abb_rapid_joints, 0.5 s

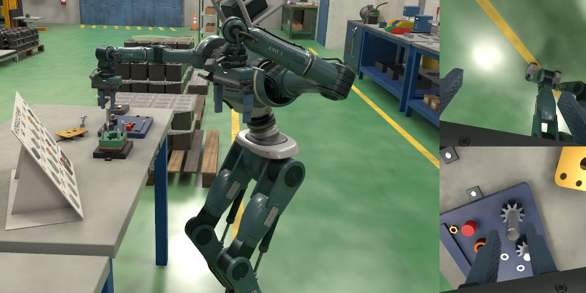R joints 76 71 -70 101 -94 97 -24, 438 -389 122, 1 0 -100, 79 -61 1, 29. L joints 149 79 -121 103 106 -115 31, 351 438 294, 0 1 -100, 12 -99 -1, 110. Torso joints 392. Base. Camera 970 1476 623, -46 -82 -33, -88 48 3
T_ROB_R: MoveAbsJ [75.7,71.0,-70.1,101.0,-93.5,96.7,-23.5], vmax, fine, tool0;
T_ROB_R: g_MoveTo 29.1;
T_ROB_L: MoveAbsJ [149.3,79.5,-121.4,103.5,105.8,-114.5,31.3], vmax, fine, tool0;
T_ROB_L: g_MoveTo 110.0;
Set_torso [392.0];
Set_base [0.0,0.0,0.0];

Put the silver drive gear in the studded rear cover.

T_ROB_R: MoveAbsJ [73.3,71.1,-71.0,100.9,-94.8,93.7,-23.2], vmax, fine, tool0;
